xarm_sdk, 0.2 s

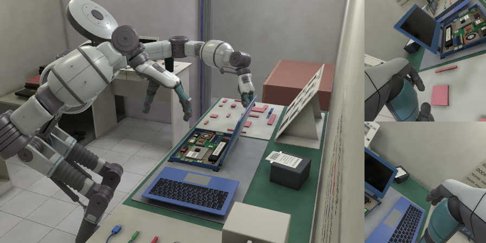R 559 -536 311, 1 0 -100, 97 -25 1, 119, tips 21 -14 152, 30 130 154, 6 130 155. L 869 73 75, 15 -4 -99, -23 97 -7, 18, tips 24 -30 133, 26 -82 135, 8 -54 92. Base. Camera 718 -1581 754, -9 91 -41, 100 10 -1
right.set_servo_cartesian([559.4, -535.7, 311.0, 179.5, 0.1, 75.8])
right.set_gripper_position(850)
right.move_thumb(21.3, -13.6, 151.9)
right.move_index(29.9, 129.6, 153.6)
right.move_middle(5.8, 130.3, 154.5)
left.set_servo_cartesian([869.4, 73.0, 75.2, -175.8, 8.1, -166.3])
left.set_gripper_position(129)
left.move_thumb(24.2, -29.9, 132.8)
left.move_index(25.9, -82.4, 134.7)
left.move_middle(8.4, -54.4, 92.4)
base.move(0.0, 0.0, 0.0)

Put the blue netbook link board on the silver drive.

right.set_servo_cartesian([560.2, -535.9, 310.8, 179.5, 0.1, 75.8])
right.move_thumb(21.2, -13.5, 151.9)
left.set_servo_cartesian([907.3, 113.0, 72.3, -177.2, 9.7, -175.5])
left.set_gripper_position(111)
left.move_thumb(23.8, -32.8, 133.5)
left.move_index(25.3, -82.8, 135.2)
left.move_middle(9.2, -54.4, 93.0)
